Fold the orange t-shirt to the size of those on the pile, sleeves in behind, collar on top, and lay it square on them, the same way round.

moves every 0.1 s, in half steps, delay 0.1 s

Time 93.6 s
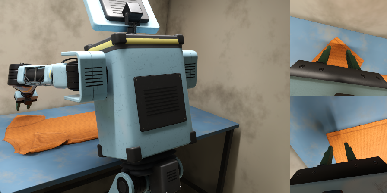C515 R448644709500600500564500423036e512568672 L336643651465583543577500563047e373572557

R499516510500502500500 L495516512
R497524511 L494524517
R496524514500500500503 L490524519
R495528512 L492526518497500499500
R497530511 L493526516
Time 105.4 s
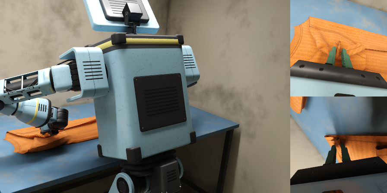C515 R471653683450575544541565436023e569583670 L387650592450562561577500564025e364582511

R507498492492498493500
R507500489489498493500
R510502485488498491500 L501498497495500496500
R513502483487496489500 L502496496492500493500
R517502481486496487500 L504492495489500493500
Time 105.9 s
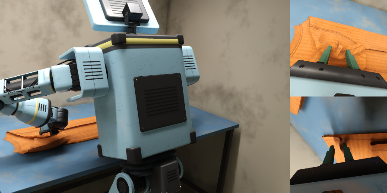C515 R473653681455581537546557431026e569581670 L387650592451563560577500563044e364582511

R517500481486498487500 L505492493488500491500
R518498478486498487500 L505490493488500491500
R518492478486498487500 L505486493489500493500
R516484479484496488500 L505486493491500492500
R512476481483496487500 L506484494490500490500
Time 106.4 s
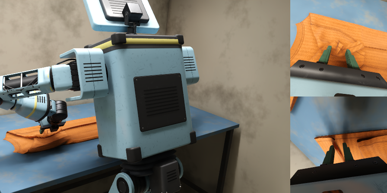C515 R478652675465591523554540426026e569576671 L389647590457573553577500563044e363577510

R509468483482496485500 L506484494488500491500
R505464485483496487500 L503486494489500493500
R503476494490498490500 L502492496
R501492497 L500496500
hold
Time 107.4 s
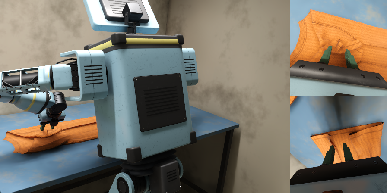C515 R480644671475596510559524423026e568573673 L389643589463581546577500563041e362572510

L482494524484500488494
L479496528481500488500
L478500534479500484497
L474504538478500482500
L471510542478500482497
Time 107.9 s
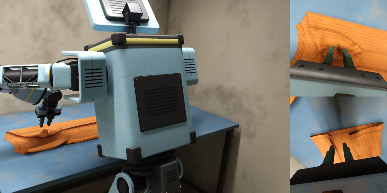C515 R480645671475596510559524423026e568573673 L384642597475592531577500563027e361565519

L474516538478500482500
L480522530478500482500
L488526519483498487500e507500540
L494530510489498493500
L499530505493500495500
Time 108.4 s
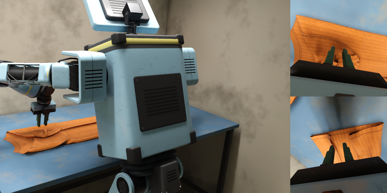C515 R480645671475596510559524423026e568573673 L379647605488598515577500564024e362565529

L500532500494500494500
L500518500
hold
hold
hold
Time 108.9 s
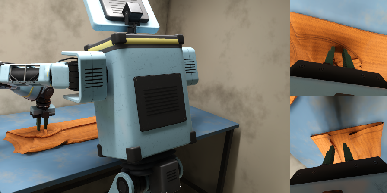C515 R480645671475596510559524423026e568573673 L379652606492599511577499564024e363568532

hold
L503502494
L509502488497500499500
L512502481
L514500480497500499500
L515502478496500498500
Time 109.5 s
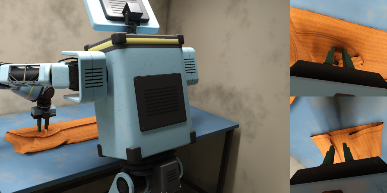C515 R480645671475596510559524423026e568572673 L380653603492599510577500564024e363568531

L516502477
L515502475498500497500
L517502474498500497500
L520500470496500498500e496494486
L520500467496500498500e496494486
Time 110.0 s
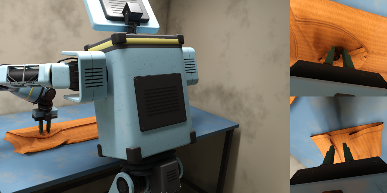C515 R480645671475596510559524423026e568572673 L385653596494600507577500564024e362568527

L520500467e497496483
L519502466496500498500
L521500465496500498500
L523500464495500496500
L522500462
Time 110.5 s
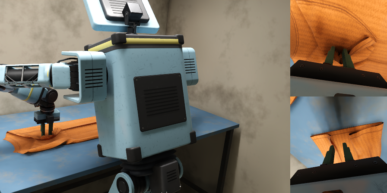C515 R480645671475596510559524423026e568573673 L391653587496600504577500564024e361567522

L522500462496500498500
L522500462496500498500
L520500463495500496500
L519500466
L519498468498500497503
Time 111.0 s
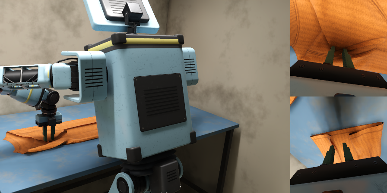C515 R480645671475596510559524423026e568573673 L397653576499600501577500564024e361568515

L519490473e499492487
Re501494502 L518482478
L516474488
L511472496498500501504
L510472501
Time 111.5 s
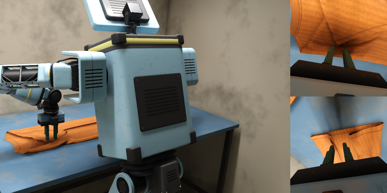C515 R480645671474596510559524423026e567572673 L401648571500600500577500563031e361565512

L508472507
L507472508
L507472508500500500503
L506472510
L506476510
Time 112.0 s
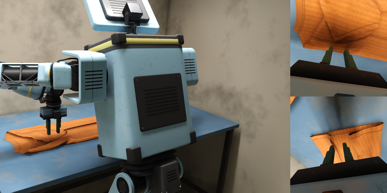C515 R480645671475596510559524423026e567572673 L403641573500600500577500563034e360563513

L503486505
L501496502
hold
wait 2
R499500498 B500499500
R495500496 B500497500
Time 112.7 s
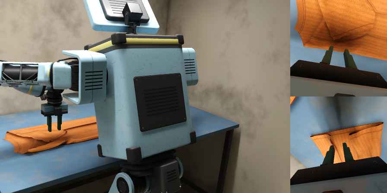C515 R480645671475596510559524423026e567572673 L404639574500600500577500563034e360562515

R493500495 B500495500
R492500493 B500494500
R491500492 B500493500
R487500489 B500492500
R486500487 B500491500
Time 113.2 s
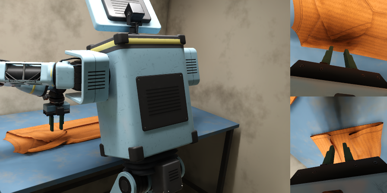C515 R480645671475596510559524423026e567573675 L406639576500600500577500563034e362562516

R485500486 B500489500
R482500485 B500488500
R481500483 B500487500
R478500482 B500486500
R478500482 B500486501
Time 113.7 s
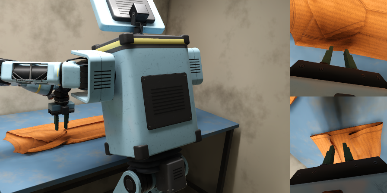C515 R480644671474596510559524423026e567574680 L411639580500600500577500563034e367562520

R478502482 B500485501
R476500479 B500484500
R475500477 B500484500
R476500479 B500484500
R474500478e470502504 B500483500
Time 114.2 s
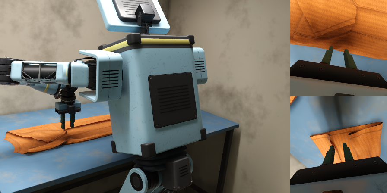C515 R480645671475596510559524423026e566577687 L418639586500600500577500564034e375562526

R474500478e468500505 B500483500
R475500480 B500483500
R476500479 B500483500
R475498480 B500483500
R476500479498500501500 B500484501
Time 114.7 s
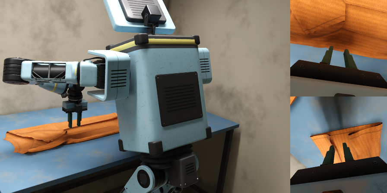C515 R480645672474596511559524423026e564578694 L425639592500600500577500564034e382562532

R476500479 B500485501
R477500481 B500485500
R478500482 B500486500
R481500483 B500487500
R481500483 B500488500
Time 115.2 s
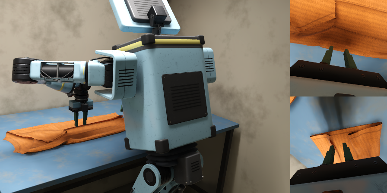C515 R480645672474596510559524423026e563580697 L430639596500600500577500564034e387562536

R482500485 B500488500
R484500488 B500490500
R487500489 B500491500
R490500490 B500492500
R491500492 B500494500
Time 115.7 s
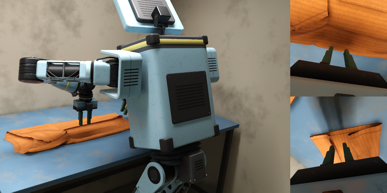C515 R480645672474596510559524423026e562581700 L435639600500600500577500564034e391562540

R492500493 B500495500
B500496500
R496500498
hold
hold
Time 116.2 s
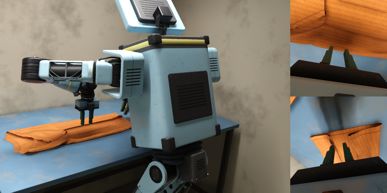C515 R480645672474596510559524423026e562581701 L436639601500600500577500564034e393562541

hold
hold
R504498495501492497500 L499496519501500502500
R510496490502484496500 L496492537504500502500
R514494488502480496500 L494490550504500502500
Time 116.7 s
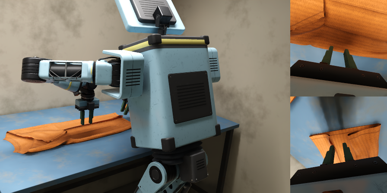C515 R481644670475596509564524427026e561581701 L436638605499600501577500564034e393562544

R515494487501480495503 L496490553504500502503
R515492487502476492500 L497490559505500504500
R514492485502474492500 L497490562505500504500
R516494484502472492500 L500490567505500504500
R518494483503470494503 L502492571506500503500e512494557
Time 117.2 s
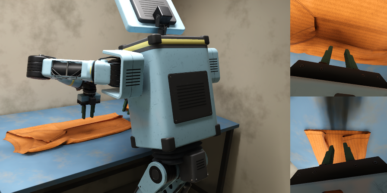C515 R485642667479598506578521441029e561579702 L435635619496600504577500564037e394561554

R517494481504468491500 L505494573506500503500e514492561
R519496480504466491500 L507494577506502506503
R519498480504466491500 L510496577506502506500
R515498482505466493504 L514496580507500505500
R516502479507464492500 L520502583507500505500
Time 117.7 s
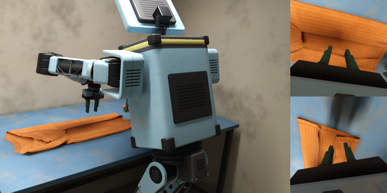C515 R489641662485599504594516469036e560576703 L437634639492599509577500563040e398560571

R516502479509464492500 L525504587507500505503
R516502479510464494500e481486499 L530506591507500505500e546506575
R516504479510464494504 L533510594505500504500e551506577
R514504480510464494500 L538512589505500504500e556510574
R513506483509464495500 L539514584507500505500e557516566
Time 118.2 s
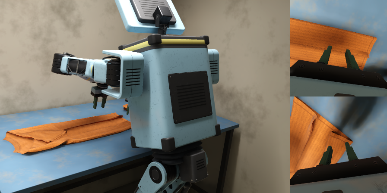C515 R494642656490599509599510507040e554573702 L445636666488598514577500564043e412563595

R511504487510464497500 L538512573507500505500e555514556
R508506491511466496500 L538516561506500503503e550514547
R504504495510470497500 L534514550
R501506497508476498503 L529516539
R499506498507478500500 L526512533502500503500
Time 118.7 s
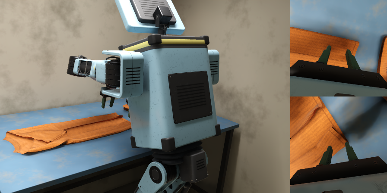C515 R496643654489598515593505536043e551571701 L454640681485597518577500564046e425567607

R500506500507478500500 L526514529
R500506500504480500500 L524514525
R498508501504482500500 L520514523502502499500
R498508501505484501500 L518514520
R499506498505484501503 L516514516
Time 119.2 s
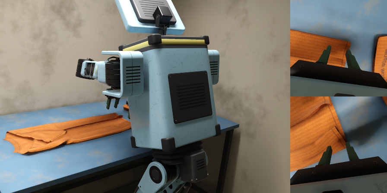C515 R495645654486597518585503552043e550571701 L460644688484597519578500563046e434571612

R499506498504484500500 L514512513501500502500
R499506498504486500500 L512510509
R498506501504488500500 L508510507
R500506500504490500500 L506510506
L504506502
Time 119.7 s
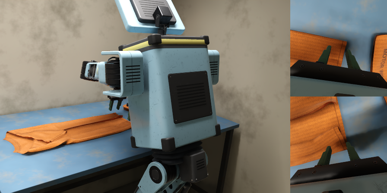C515 R495647654484597520578500562046e549571701 L463647691484597520578500563046e437573614

R500500500500498500500 L503502501
hold
hold
R497508499 L500508500
R497518499 L499516498
